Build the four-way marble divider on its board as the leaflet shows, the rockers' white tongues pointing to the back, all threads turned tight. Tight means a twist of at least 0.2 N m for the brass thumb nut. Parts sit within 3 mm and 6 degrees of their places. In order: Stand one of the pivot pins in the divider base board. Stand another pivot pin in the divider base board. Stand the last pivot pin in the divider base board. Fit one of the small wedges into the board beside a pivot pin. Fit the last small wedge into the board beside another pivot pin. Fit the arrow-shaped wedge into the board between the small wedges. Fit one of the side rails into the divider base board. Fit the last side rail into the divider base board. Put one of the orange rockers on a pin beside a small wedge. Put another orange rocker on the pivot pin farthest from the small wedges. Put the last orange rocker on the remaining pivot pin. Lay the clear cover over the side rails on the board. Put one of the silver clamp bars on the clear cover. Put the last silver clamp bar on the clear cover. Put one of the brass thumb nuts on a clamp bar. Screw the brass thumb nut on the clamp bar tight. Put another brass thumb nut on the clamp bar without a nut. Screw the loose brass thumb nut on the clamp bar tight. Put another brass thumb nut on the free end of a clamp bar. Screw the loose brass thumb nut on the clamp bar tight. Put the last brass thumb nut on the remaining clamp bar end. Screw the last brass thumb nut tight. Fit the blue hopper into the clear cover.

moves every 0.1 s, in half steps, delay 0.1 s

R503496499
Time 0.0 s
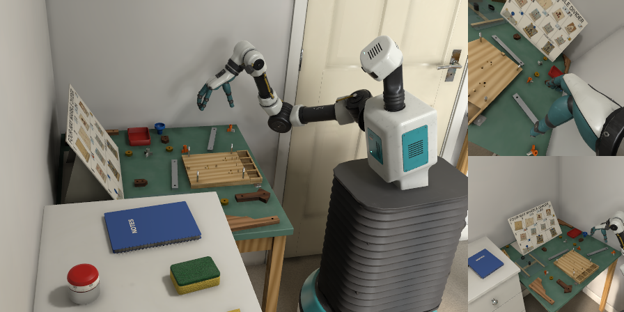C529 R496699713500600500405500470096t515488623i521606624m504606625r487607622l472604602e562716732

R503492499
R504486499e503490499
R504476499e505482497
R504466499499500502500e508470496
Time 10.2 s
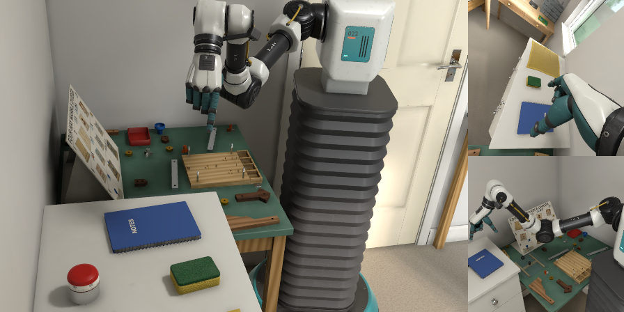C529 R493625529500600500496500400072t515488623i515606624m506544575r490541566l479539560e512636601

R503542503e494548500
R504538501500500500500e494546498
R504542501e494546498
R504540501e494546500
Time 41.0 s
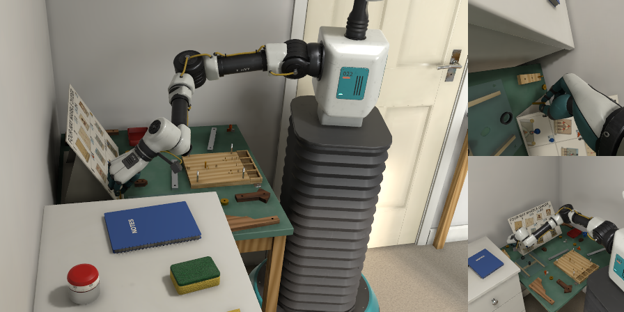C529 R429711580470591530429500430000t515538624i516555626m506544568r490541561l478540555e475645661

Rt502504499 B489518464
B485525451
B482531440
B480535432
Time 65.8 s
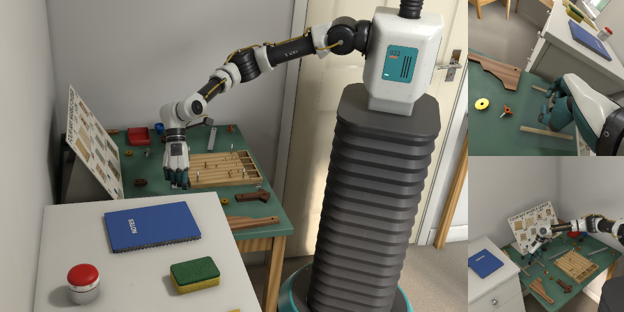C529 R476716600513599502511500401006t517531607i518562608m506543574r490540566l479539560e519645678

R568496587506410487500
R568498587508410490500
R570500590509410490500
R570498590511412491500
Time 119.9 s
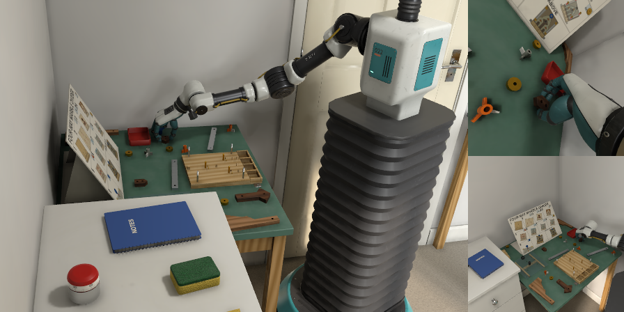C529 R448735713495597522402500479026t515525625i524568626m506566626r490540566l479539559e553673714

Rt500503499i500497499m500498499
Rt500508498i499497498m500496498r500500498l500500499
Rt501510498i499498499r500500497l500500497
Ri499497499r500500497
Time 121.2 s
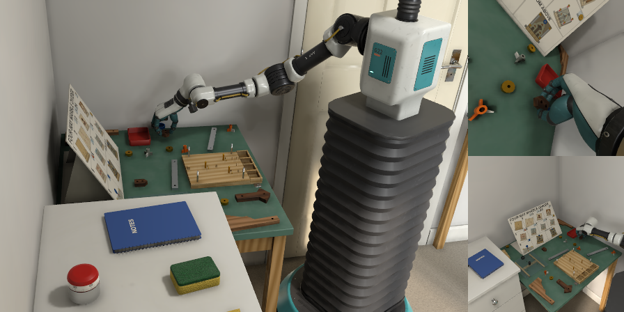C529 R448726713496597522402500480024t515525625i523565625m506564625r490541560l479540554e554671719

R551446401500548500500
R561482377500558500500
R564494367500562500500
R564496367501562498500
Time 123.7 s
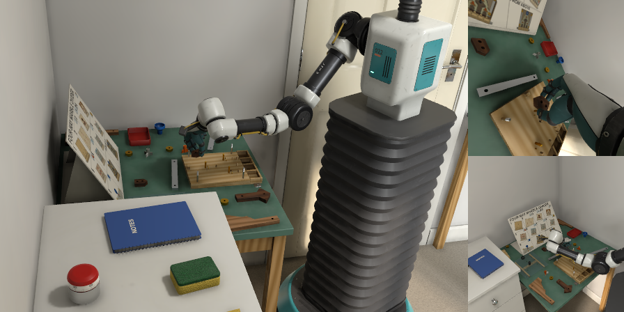C529 R482714654518597515437500577024t515526624i524565626m506564625r490541559l479540554e563678659

R507494498 B492533436
B492537429
B492537427
B493534432
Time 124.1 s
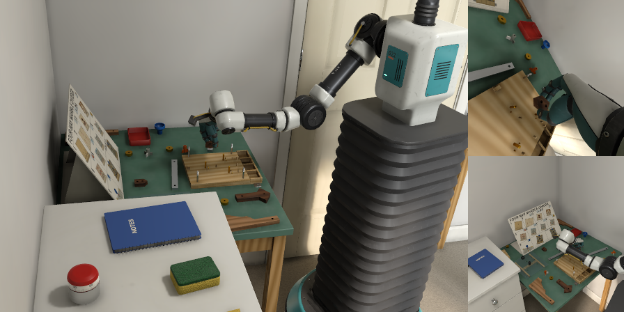C529 R495714671520597512451500587024t515526624i524565626m506564625r490541559l479540554e575679663

B493530439
B494525450
B496518466
B498510481
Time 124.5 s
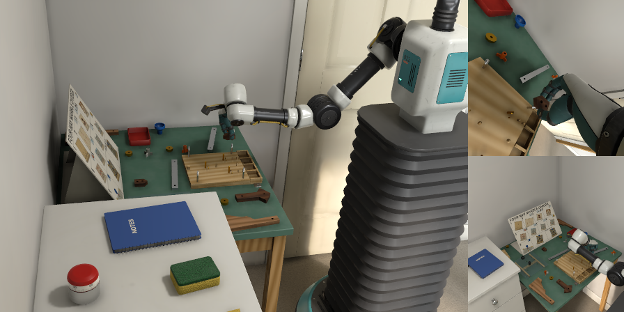C529 R510714687522597508467500595024t515526624i524565626m506564625r490541559l479540554e587678665

hold
hold
hold
hold
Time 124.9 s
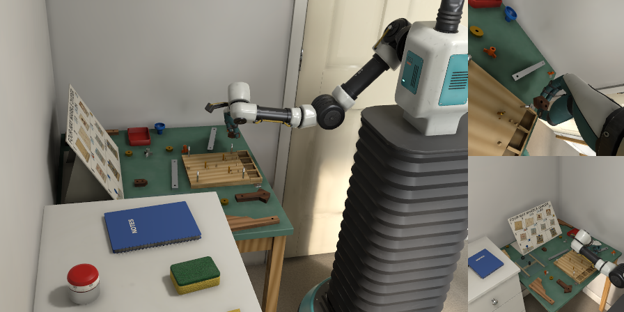C529 R513714689522597507471500596024t515526624i524565626m506564625r490541559l479540554e589678665

hold
hold
hold
hold
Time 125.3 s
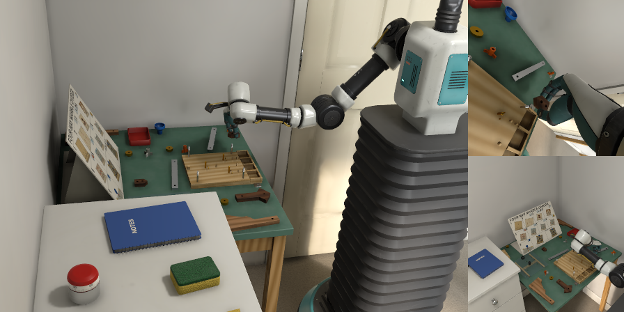C529 R513714689522597507470500596024t515526624i524565626m506564625r490541559l479540554e589678665

hold
hold
R504512480
R506528462
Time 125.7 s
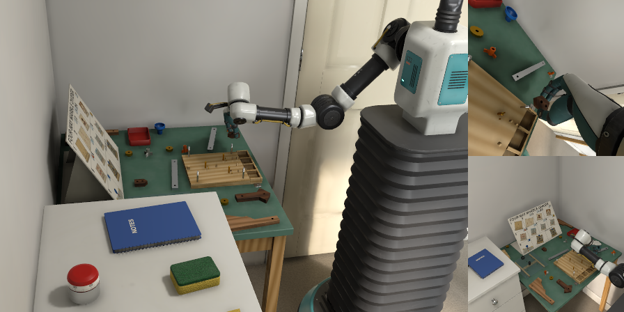C529 R513714689522597507470500596024t515526624i524565626m506564625r490541559l479540554e589678665

R508540448
R508540448499500502500
R508534456
R508530463i499493498
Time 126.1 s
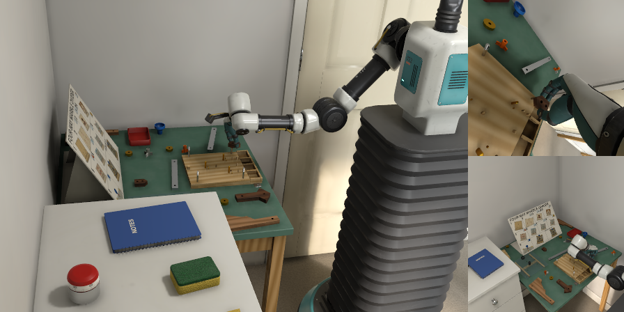C529 R514720681522597508471499596025t516526624i524568626m506565626r490541559l479540554e591679660

R507518479
R502502492t500505499i500497499
hold
Rr500500501l500500501
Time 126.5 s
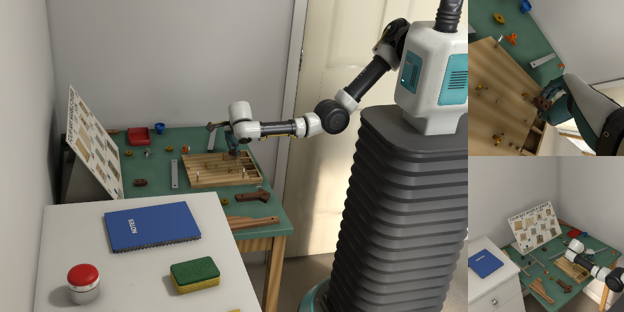C529 R514725676522597507471500596024t515526624i524566626m506565626r490541559l479540554e592679657

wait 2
R501504496501500496500
R501510496504498495500
R499510496
R499508497t500507499
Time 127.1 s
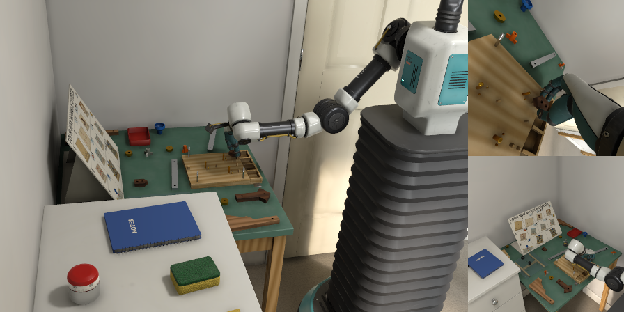C529 R514726676524597508470499595024t515525624i524566626m506564625r490541560l478540555e591678657

R500508500
R500510500r499500499l500500499
R500514500
R500516500
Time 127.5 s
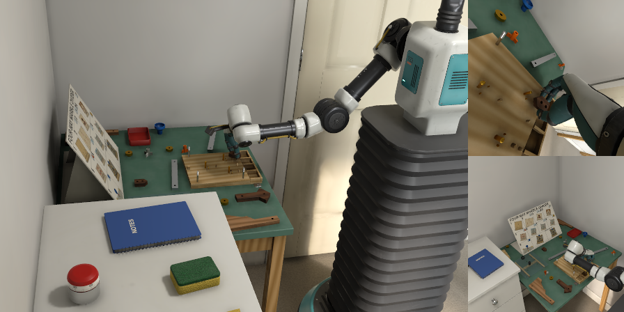C529 R514727676523597509470498595024t516524625i524565625m505562625r490541560l478540554e591678656

R500518500
R497518501
R497516501t499509498m501500500r500501499
Ri499496499m501499500
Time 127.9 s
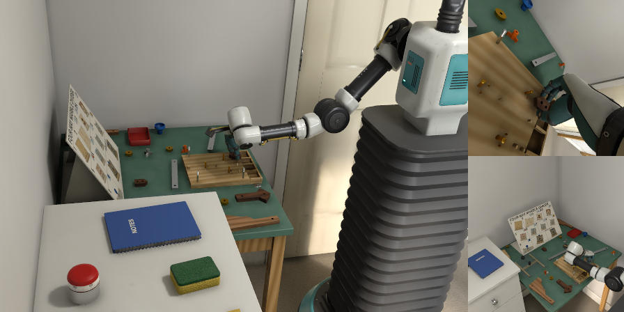C529 R515728676523597510471497596024t516524625i524565625m505561624r490541560l478540554e590677656

hold
hold
R499510502
R499504502
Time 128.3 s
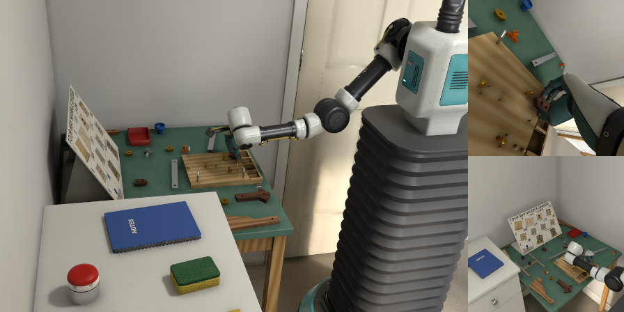C529 R515728676523597510471497596024t515523625i524564625m505561624r490542559l478540554e590677656

R497496501
R497490501
R497490501
hold
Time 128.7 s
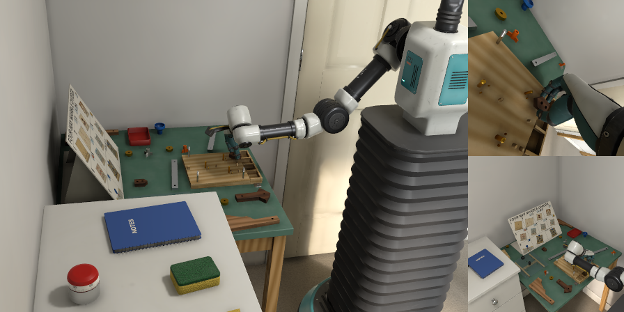C529 R515727676524597509470498596024t515523625i524564625m505561625r490542559l478540554e591678656

R498496499
hold
hold
R498492499
R498486499
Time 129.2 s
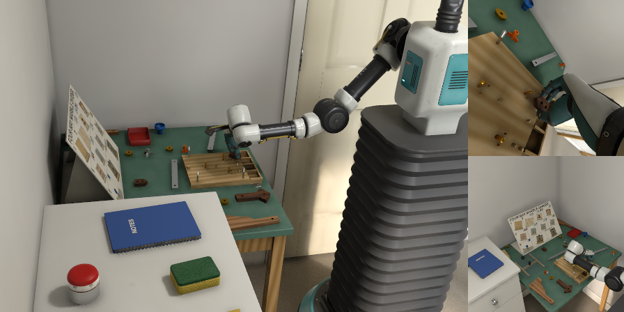C529 R515727676524597509470499595024t515523625i524564625m505561625r490542559l478540554e591678656

R500480500
R502478501
Rt501508499m500496498
R503492499
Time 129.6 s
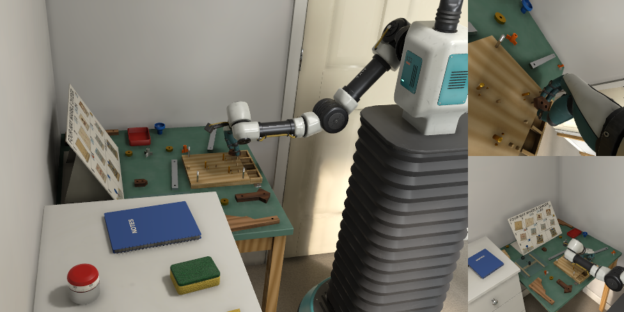C529 R514724676524597509470499595024t515524624i524564625m506563625r490542559l478540554e591678656

hold
hold
R501508498498502499500
R500516500499502497500
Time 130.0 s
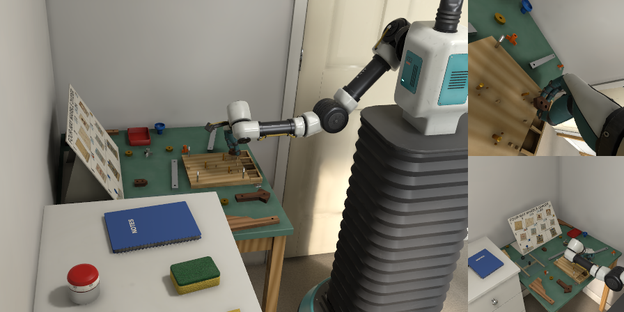C529 R514724676524597509470499595024t515524625i524564625m506563625r490542559l478540554e591678656

R498516499499502497500
R498510499
R501510498t501509498m501499499
hold
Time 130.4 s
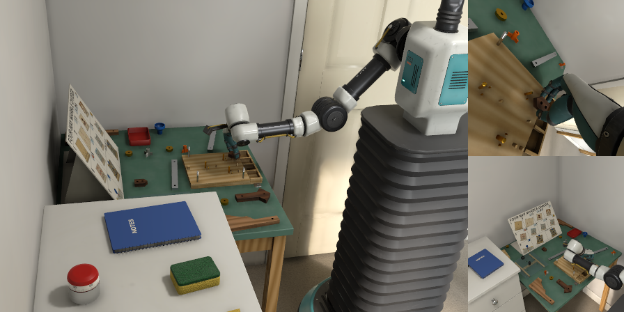C529 R514727676525596508471500596024t516523625i524564625m505561624r490542559l478540554e589676656

R503506503
R504504506
R502504507
R499504508
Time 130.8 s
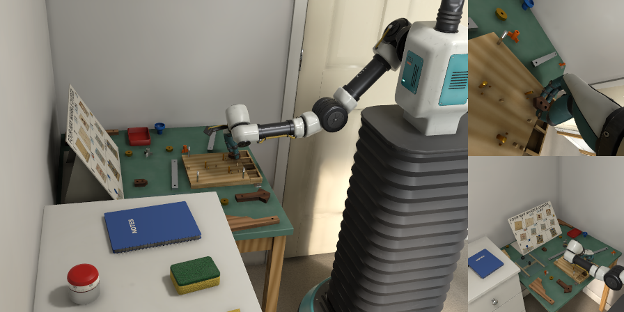C529 R514727676525597508471499596024t517523625i524564625m506561624r490542559l478540554e589677656

R496506505
R497506501
R500506500t498510498i500499500m500502501
R502506501
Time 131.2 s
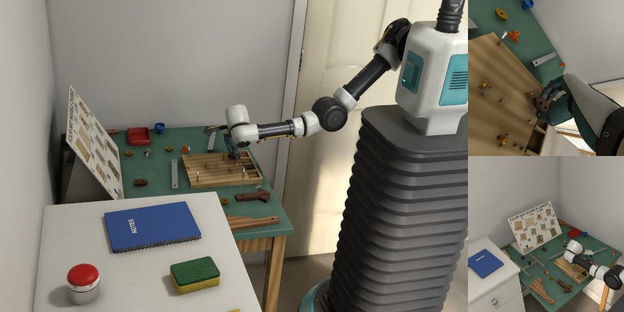C529 R514727676525597509471499596024t517523625i524563625m506560624r490542559l478540554e589676656

R503506503
R504506506
R504510506
R503514505
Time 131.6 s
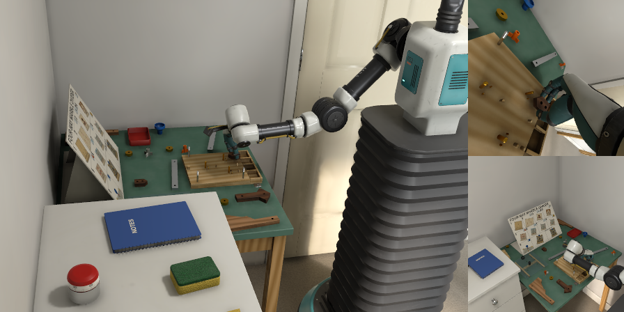C529 R514727676525597509471499596024t516523625i524564625m505561624r490542559l478540554e589677656

R501516504
R500518506
hold
R502516507
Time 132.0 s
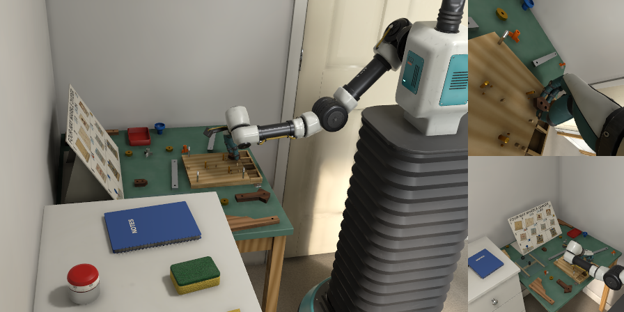C529 R514728675524597509471498596024t516523625i524564625m505560624r490542559l478540554e589676656

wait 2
R502510507
R502504507
R502496507
R500488506
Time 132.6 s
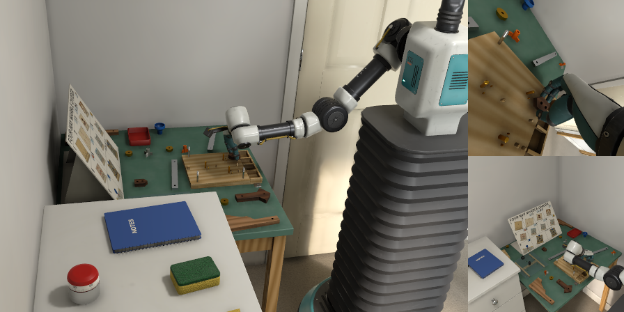C529 R514728675525597509471498596024t516523625i524564625m505560624r490542559l478540554e589676656

hold
R500494506
hold
hold
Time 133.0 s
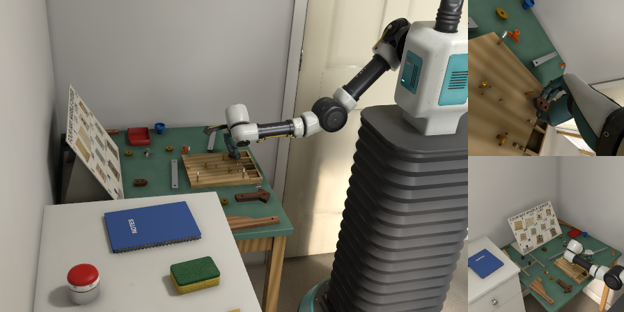C529 R514727676525596508471500596024t516523625i524564625m505560625r490542559l478540554e589677656

R501492504
R501488504
R501480504
R501478503i499497499m501499499
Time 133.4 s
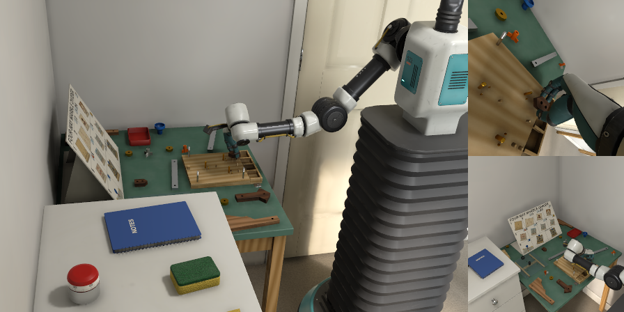C529 R514726676525596507471500596024t516524625i524564625m505562625r490542559l478540554e589677656

hold
Rt501507499m500495498
hold
hold
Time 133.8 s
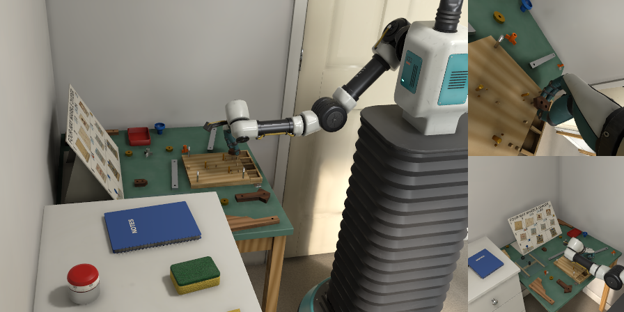C529 R514724676525596507471500596024t515524625i523564625m506563625r490542559l478540554e589677657

R503506499
R503516499497502501500
R501518498
R499512497m500498499
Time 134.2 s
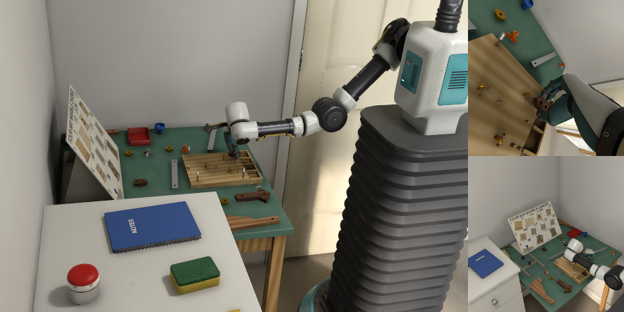C529 R514726676525597506472501596024t516524625i523564625m506561624r490542559l478540554e589677657

R499510496
R503506497
R506504502
R506502506
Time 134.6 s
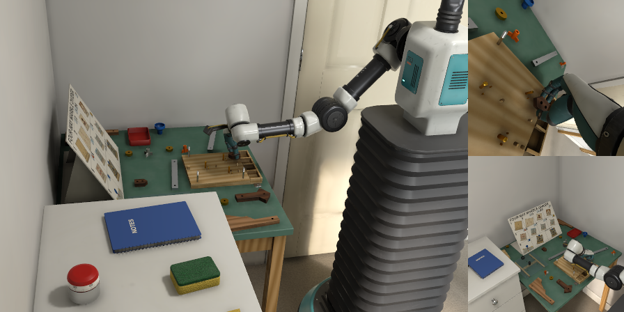C529 R514727675525597507472500596024t516523625i523564625m505561624r490542559l478540554e589677656

R502502507
R498502508
R496504505
R496504501
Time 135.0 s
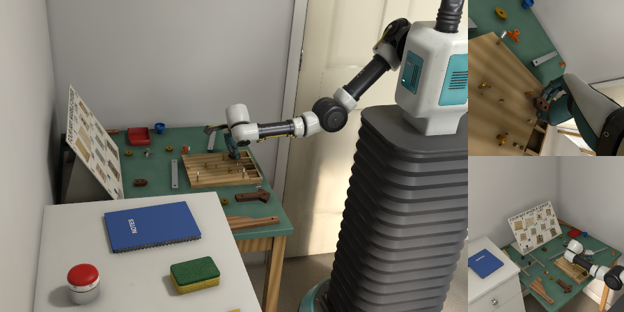C529 R514727676525597507472500596024t517522625i523563625m505559624r490542559l478540554e589677657

R499504497
R503504499
R506504502498498499500t499510498i501499500m501500500
R506504506
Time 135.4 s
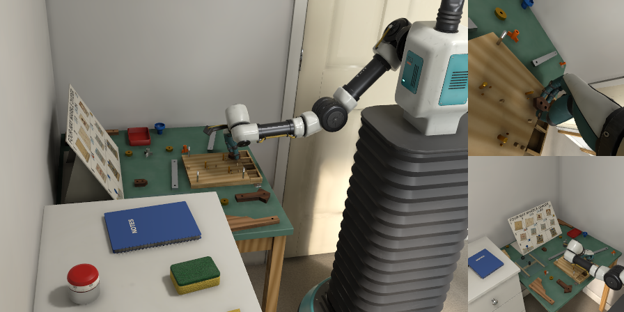C529 R514728675524597507472500596024t517523625i523563625m505560624r490542559l478540554e589676656

R502504507
R498504508
R496504505
R495504503
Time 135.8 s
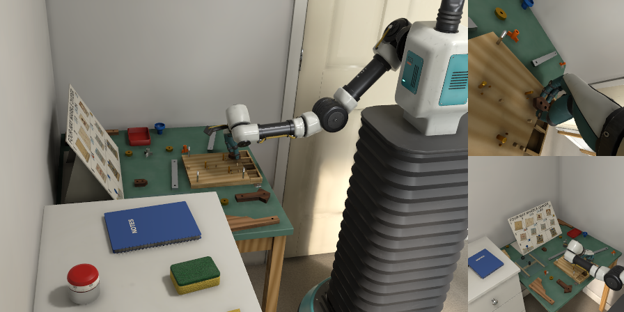C529 R514727676524597507472500596024t517523625i524564625m506560624r490542559l478540554e590677656

R497508501
R501512503
R501516504
R501518504
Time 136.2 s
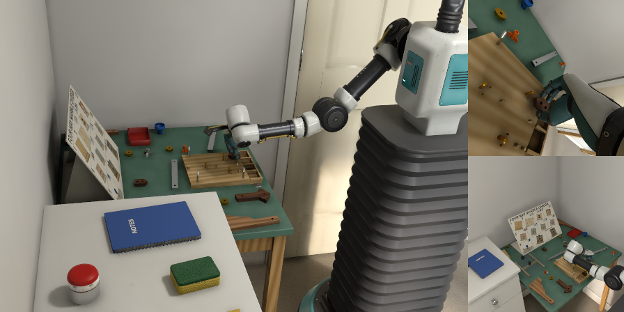C529 R514728676524597508472499596024t516523625i524564625m505560624r490542559l478540554e589677656

Ri499497499m501501500
hold
hold
R501504504
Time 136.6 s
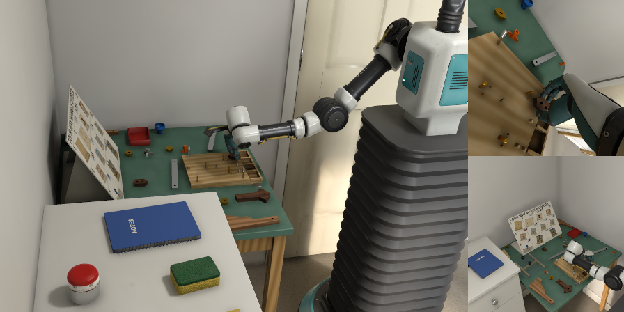C529 R514728675524597508472498596024t516522625i524563625m505560624r490542559l478540554e589677656

R501492504
R498474506
R498458506
R499452502
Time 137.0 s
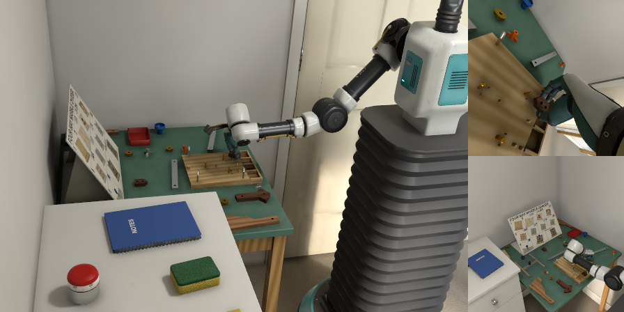C529 R514726676525597507472500596024t516523625i524564625m506562625r490542559l478540554e590677656

R503458497m500496499
R504472495
R503486497
hold
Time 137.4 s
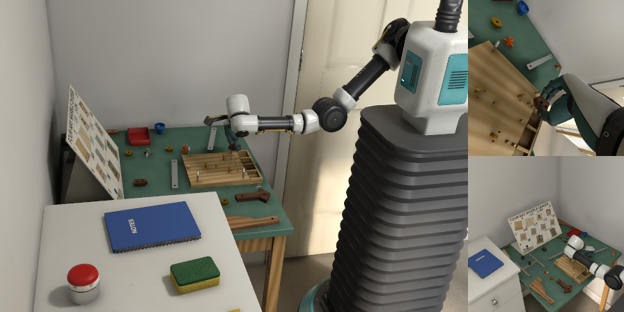C529 R514719676525597506472501596024t515524625i524564625m506563625r490542559l478540554e589677657

Rt502508499
hold
B500504500
B502516499
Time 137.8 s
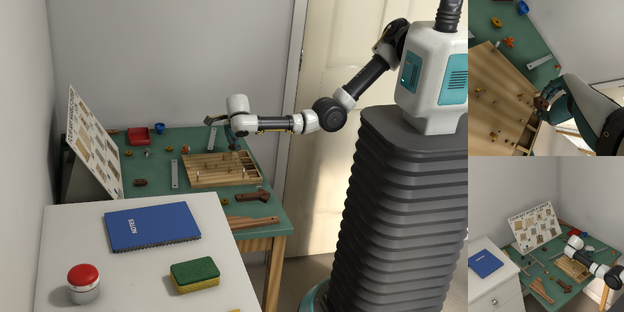C529 R514719676525597506471501596024t516524625i524564625m506562625r490542559l478540554e589677657

B504533499
B505546499
B506551499
B506549498
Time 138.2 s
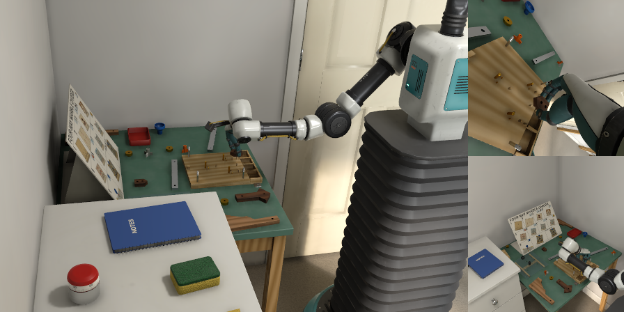C529 R516719662525597506472501596024t517524625i524564625m506562625r490542559l478540554e591677645

B504539498
B502522499
hold
hold
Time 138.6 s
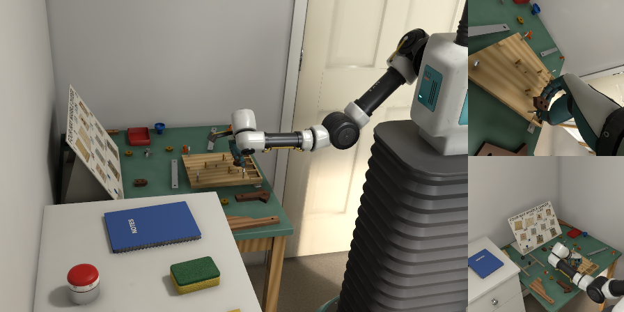C529 R518719647525597507472500596024t517524625i524564625m506562625r490542559l478540554e593677630

hold
hold
hold
hold
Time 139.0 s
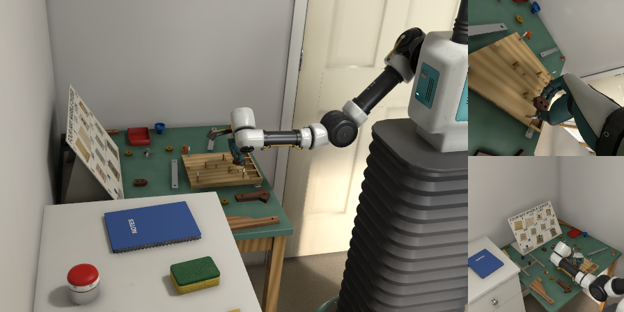C529 R517719650525597506472501596024t517524625i524564625m506562625r490542559l478540554e593677630

hold
hold
hold
hold
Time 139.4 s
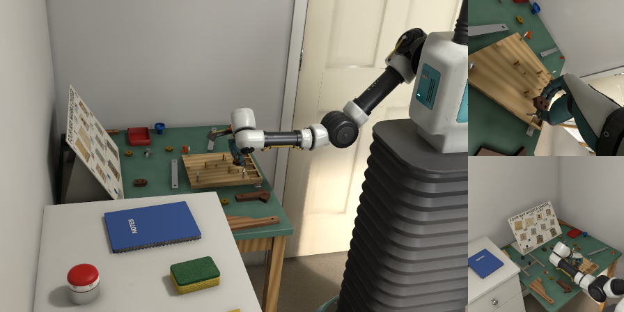C529 R518719650525597506472501596024t517524625i524564625m506562625r490542559l478540554e593677630

R503494499
R505484510499498497500
R507478523496496494500
R509498530494496494500
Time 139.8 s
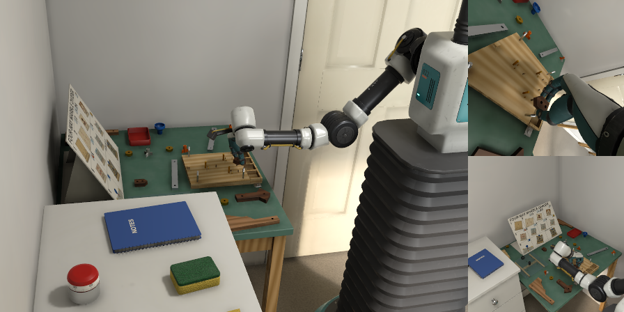C529 R518718651526596506471502596024t517524625i524564625m506562625r490542559l478540554e593677630

R507528523496496494500
R506542513
R503536503
R503520499
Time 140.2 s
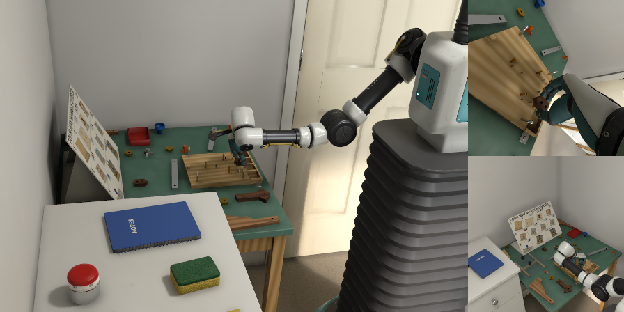C529 R519723655529596504469505595024t517524625i524564625m506562625r490542559l478540554e593678634

R503506499500500500500
hold
hold
hold
R501502496
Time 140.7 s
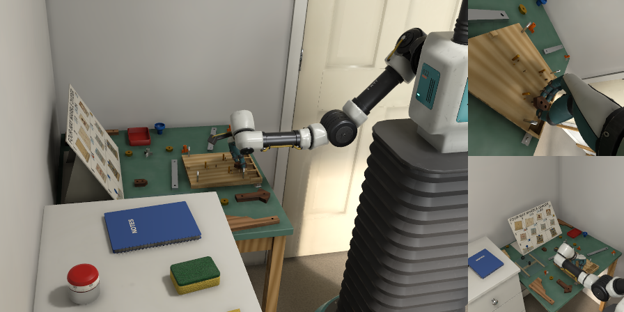C529 R519725655529596504469506595024t517524625i524564625m506562625r490542559l478540554e593678634

R501506496498498499500
R503508497
R503506499
R503506499
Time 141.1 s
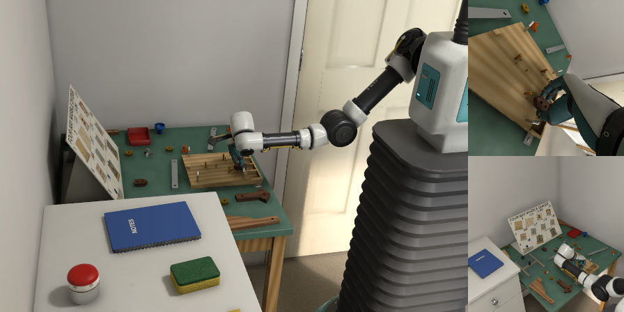C529 R519727655530595503468507595024t517524625i524564625m506562625r490542559l478540554e593678634

R503504499
R503504499
R503506499
R503508499
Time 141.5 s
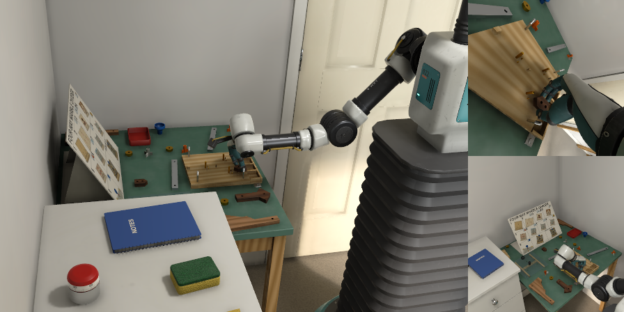C529 R519729655530595503469507595024t517524625i524564625m506562625r490542559l478540554e593678634

R503506499
R503502499
Ri500498499
hold
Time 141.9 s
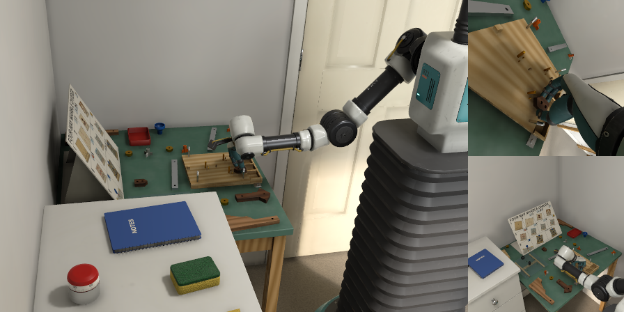C529 R519730655529595503469506595024t517524625i524564625m506562625r490542559l478540554e593678634

hold
Rt500504499i500499500m500498499
R501496498t499500500i500500501m500499500
Rt500498500i500502500m500502500
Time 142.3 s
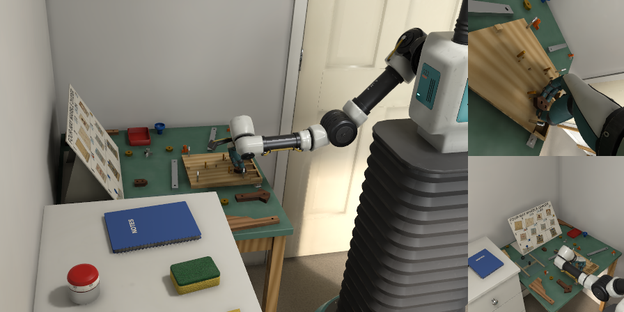C529 R519730655530595503469506595025t517524625i524564625m506562625r490542559l478540554e593678634

Rt500496500i500505500m500505500
Rt500496500i500506500m500509500r500500502l500500501
Rt499499499i500507500m500507500r500500503l501499504
Rt499501499i500506500r500501503
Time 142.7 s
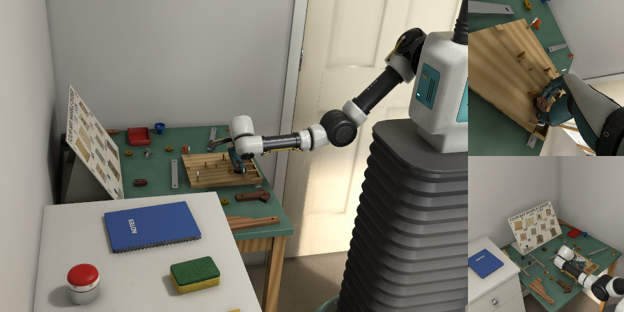C529 R519730655530595503469506595033t516521625i524568625m506569625r490542560l478540554e593678634

R504478499t498495499i500511500m500506500r500500502l501499504
R504446499i500511501r500500502l500500502
R508418513502502501500t498493500i500505501l500500502
R517410539501508503500i500498500r500500502
